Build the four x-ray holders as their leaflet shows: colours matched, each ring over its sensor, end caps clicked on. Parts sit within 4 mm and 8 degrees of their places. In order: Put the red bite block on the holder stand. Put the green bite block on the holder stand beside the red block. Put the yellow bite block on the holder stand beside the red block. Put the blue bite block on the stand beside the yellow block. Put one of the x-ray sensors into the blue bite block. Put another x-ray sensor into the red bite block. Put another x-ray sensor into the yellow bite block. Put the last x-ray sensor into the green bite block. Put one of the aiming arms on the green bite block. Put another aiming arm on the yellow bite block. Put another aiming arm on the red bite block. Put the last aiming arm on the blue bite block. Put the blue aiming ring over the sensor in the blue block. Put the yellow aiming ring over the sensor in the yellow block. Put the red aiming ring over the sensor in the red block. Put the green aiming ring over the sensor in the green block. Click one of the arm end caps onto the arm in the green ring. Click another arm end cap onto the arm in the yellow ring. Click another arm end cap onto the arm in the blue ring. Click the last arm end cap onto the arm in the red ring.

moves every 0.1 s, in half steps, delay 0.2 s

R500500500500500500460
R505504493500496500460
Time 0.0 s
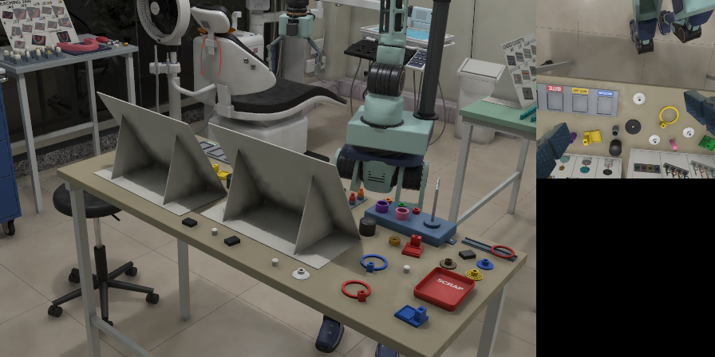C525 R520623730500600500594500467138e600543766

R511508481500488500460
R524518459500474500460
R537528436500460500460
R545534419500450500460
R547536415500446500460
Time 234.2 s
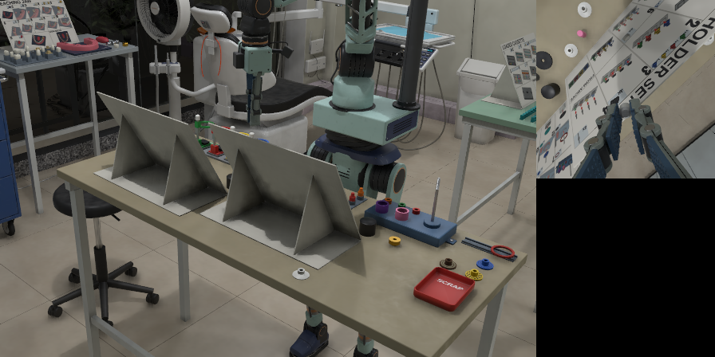C525 R490625624500600499533499406014e559536674

R469532597502488500500
R469532599500488500500
R469530599500486500500
R469530597502486500500
R469532599502488500500e481494520
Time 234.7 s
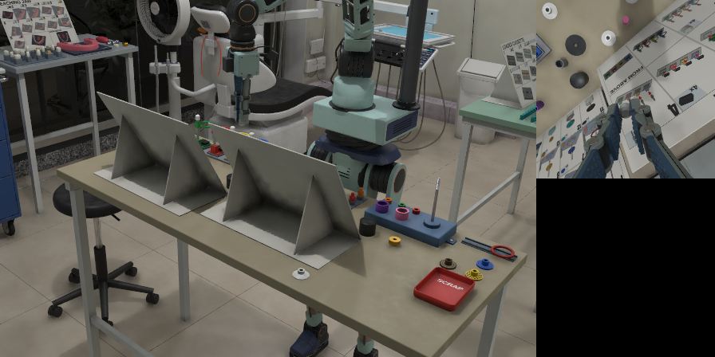C525 R482634650500600499544499410014e556530684

R471532597502488500500e478496517
R471530597500488500500e474498517
R469530597500488500500
R469532599502488500500
R469532599502486502500
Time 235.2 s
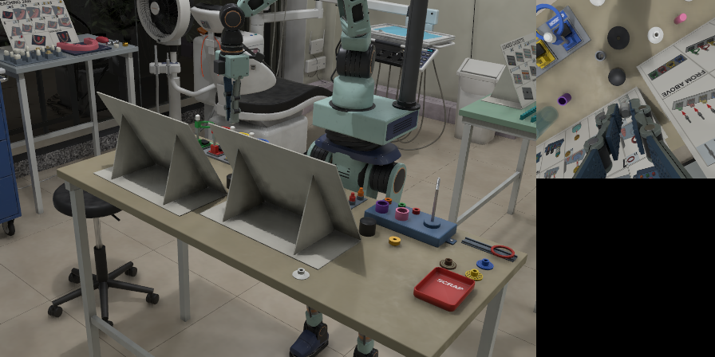C525 R473642677500600499555499416014e549529690

R470530595500486502500
R469530597500488500500
R469532597502488500500
R467532599502486500500
R469530599500488502500e443520519
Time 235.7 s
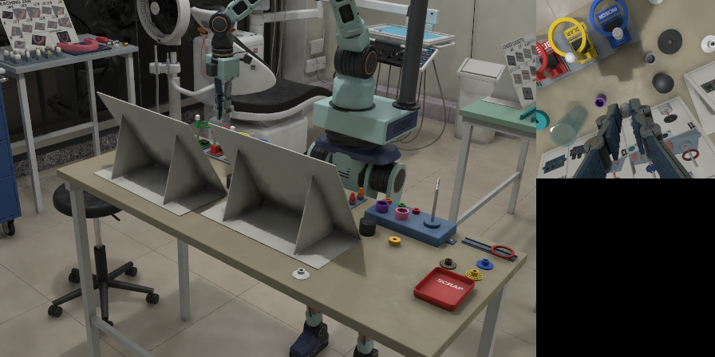C525 R464651704501600499565499424014e537531695

R469532599500488502500
R470530593502488502500
R473526581502488500500
R479522568500490500500
R486514547
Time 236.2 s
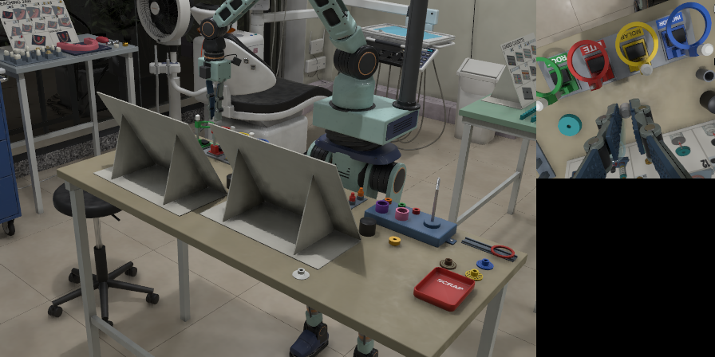C525 R456660731500600500573500432014e521536701

R492508529502496502500
R496502512502498502500
hold
hold
R507502507
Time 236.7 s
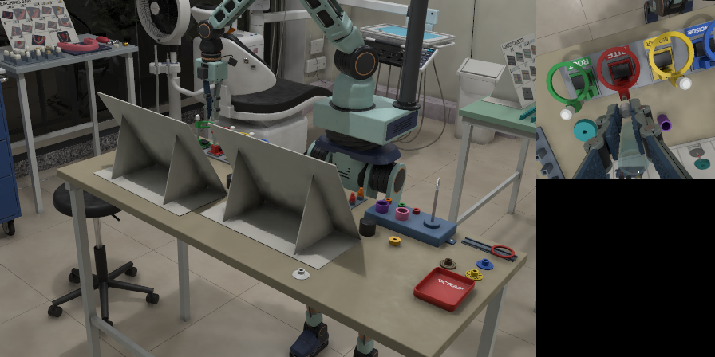C525 R453663740500600500576500435014e514540706

R512506514
R509508511
R503510504
R500512500
R500514498
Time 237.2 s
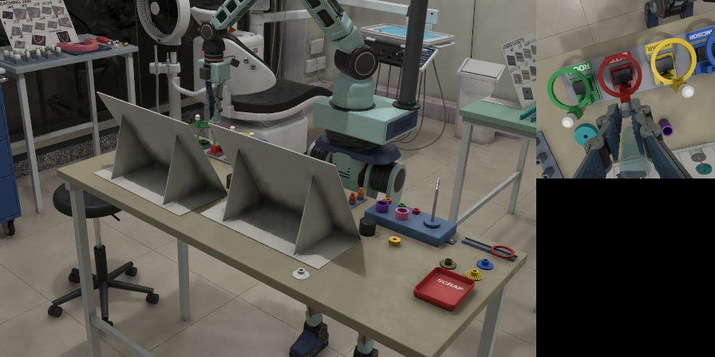C525 R455664742500600500576500435014e514539707

R498518498
R496522498
R496514498
hold
R500500498
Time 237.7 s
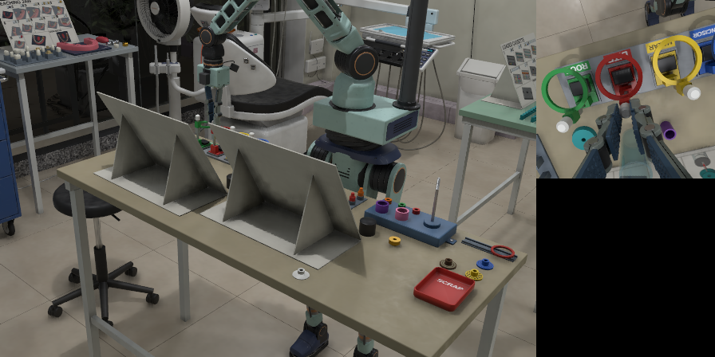C525 R454668742500600500576500435014e512541707

R500492500
R500492500
hold
R500498500
hold
hold
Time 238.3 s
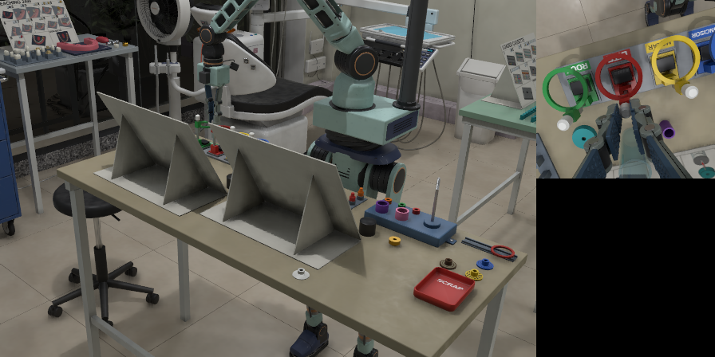C525 R454667741500600500576500435014e513541707

R500504500
R500508500500500500514
R500506500500500500512
hold
hold
hold
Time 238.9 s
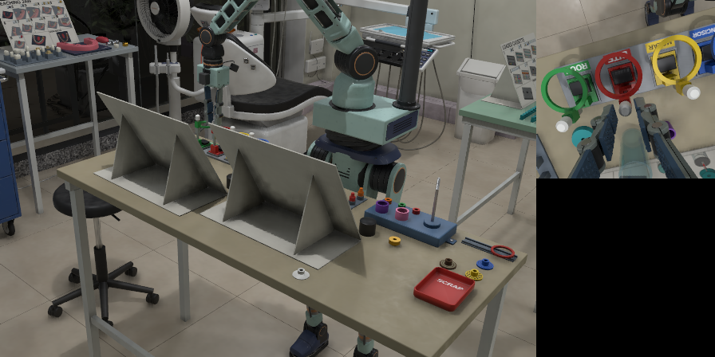C525 R454668741500600500576500435027e512541707

hold
R500488500
R500472500e515492494
R500448500e527482493
R500430498500500500533e536474499
R500426500
R500438500
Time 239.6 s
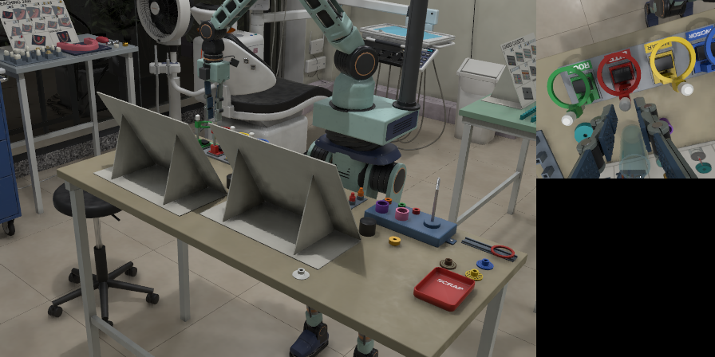C525 R454661742500600500576500435027e516539707

R500458500
R500474500500500498500
R498488500
hold
hold
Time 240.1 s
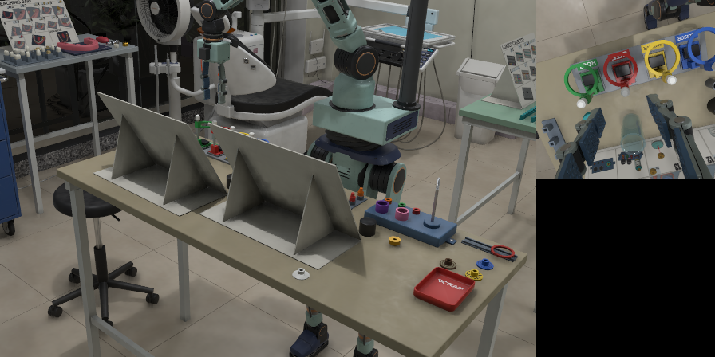C525 R454647741499600500576500435060e523534708

hold
hold
hold
hold
hold
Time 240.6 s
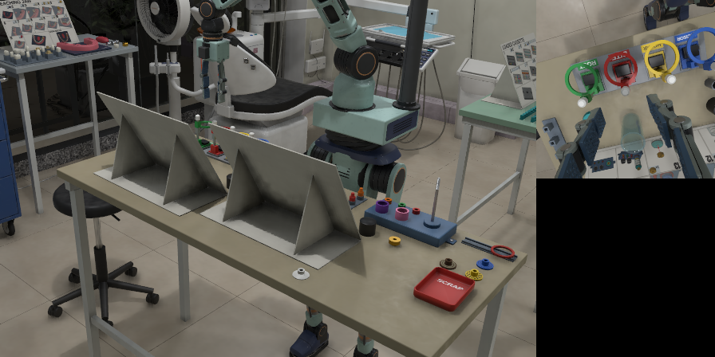C525 R454646741500600500576500435060e523534708

hold
hold
hold
hold
hold
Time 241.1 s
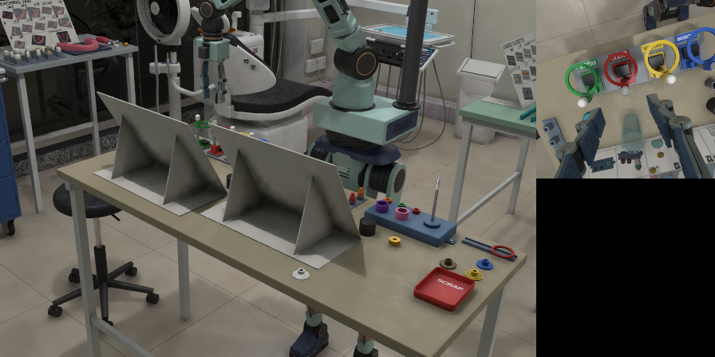C525 R454646741500600500576500435060e523534708

done
